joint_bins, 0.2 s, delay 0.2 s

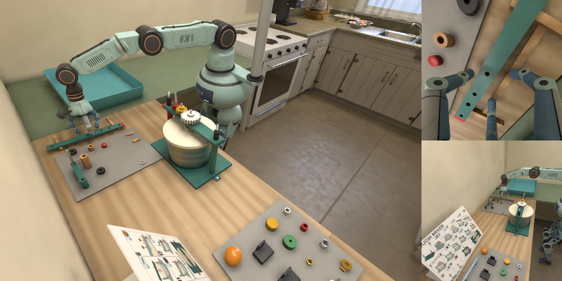R joints 10 78 29 10 69 80, 687 -95 33, 1 14 -99, -7 -99 -14, 72, tips 0 -44 147, 38 22 146, -38 22 147. Torso joints 306. Base. Camera 828 817 661, -55 -53 -64, -74 67 7

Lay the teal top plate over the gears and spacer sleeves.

128 128 128 128 128 128 129 128 128 128 128 128 128 128 128 128 128 128 128 128
